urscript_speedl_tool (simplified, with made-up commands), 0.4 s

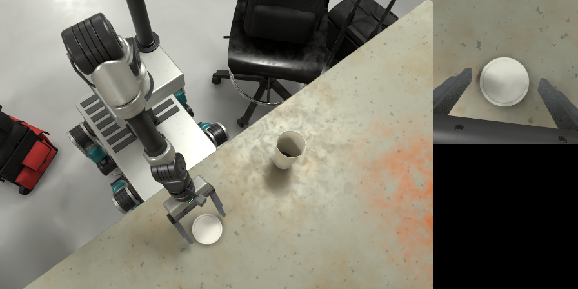R -33 1181 208, 32 87 -38, -77 0 -64, 114. Camera 2079, 0 93 37, 100 0 0

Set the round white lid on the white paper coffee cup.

speedl(in_tool([-0.004, 0.001, 0.031, 0.00, 0.00, 0.00]), a=5)
rq_move(28)
